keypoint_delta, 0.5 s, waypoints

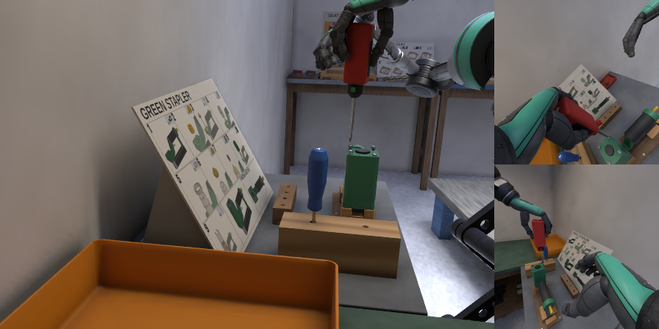R 231 91 1178, 9 78 -62, -83 -29 -48, 74, tips 15 2 124, 21 91 126, 4 91 126, -13 92 121, -27 90 109. L 203 54 928, -15 99 5, 90 16 -41, 36, tips 15 -19 124, 21 -70 125, 4 -69 126, -13 -61 121, -28 -66 110. Base. Camera 1186, 1 27 96, 100 -2 0

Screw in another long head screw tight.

R501500500495498498503501503t500500500i500500500m500500500r500500500l499503499 L502514499486498506513502494t505456483i500515496m501522491r500497501l500500500
